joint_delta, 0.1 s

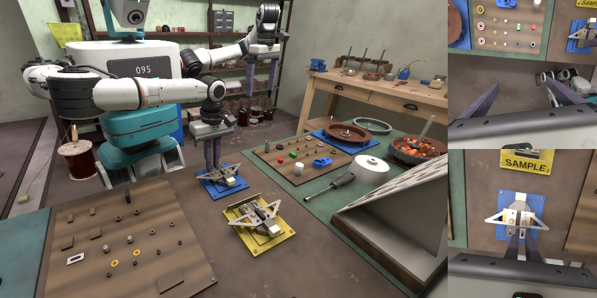R joints 95 0 -96 87 -85 84 -80, 398 77 35, 0 0 -100, -23 -97 0, 15. L joints 146 83 -113 116 -69 115 -143, 315 401 219, 0 0 -100, 0 -100 0, 128. Torso joints 334. Base. Camera 832 -282 444, -62 59 -52, 68 74 2

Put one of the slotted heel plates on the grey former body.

R499500499500499499500515 B500500500
